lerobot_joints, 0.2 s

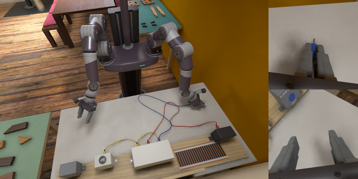R joints 15 -11 82 76 70 -21 132, 474 -375 161, 51 -48 -71, -68 -73 1, 59. L joints 17 46 47 72 65 -41 162, 480 454 18, 27 70 -66, 93 -36 0, 11. Torso joints 729. Base. Camera 883 -107 897, -60 8 -79, 20 98 -5
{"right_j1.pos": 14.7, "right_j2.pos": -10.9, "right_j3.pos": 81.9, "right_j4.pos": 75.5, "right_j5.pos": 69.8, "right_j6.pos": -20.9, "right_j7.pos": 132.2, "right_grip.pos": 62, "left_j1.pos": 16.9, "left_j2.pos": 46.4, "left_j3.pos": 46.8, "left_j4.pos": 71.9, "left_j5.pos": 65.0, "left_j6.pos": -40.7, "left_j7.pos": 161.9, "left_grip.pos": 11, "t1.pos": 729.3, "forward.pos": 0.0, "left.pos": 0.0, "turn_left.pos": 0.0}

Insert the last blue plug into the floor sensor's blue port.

{"right_j1.pos": 14.6, "right_j2.pos": -10.8, "right_j3.pos": 81.8, "right_j4.pos": 75.6, "right_j5.pos": 69.9, "right_j6.pos": -20.9, "right_j7.pos": 132.1, "right_grip.pos": 62, "left_j1.pos": 17.0, "left_j2.pos": 46.6, "left_j3.pos": 46.7, "left_j4.pos": 71.6, "left_j5.pos": 64.8, "left_j6.pos": -40.4, "left_j7.pos": 162.1, "left_grip.pos": 0, "t1.pos": 729.1, "forward.pos": 0.0, "left.pos": 0.0, "turn_left.pos": 0.0}
